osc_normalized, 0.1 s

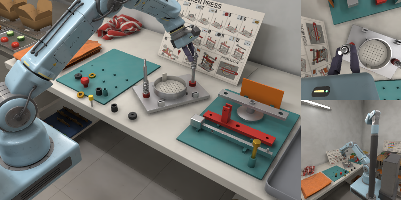R 677 -206 994, 1 -58 -81, -100 0 -1, 20. Base. Camera -251 -755 1580, 63 51 -59, 62 -78 -2

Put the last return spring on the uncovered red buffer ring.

[0.000, 0.001, -0.090, 0.000, 0.000, 0.000, 1.00, 0.000, 0.000, 0.000]
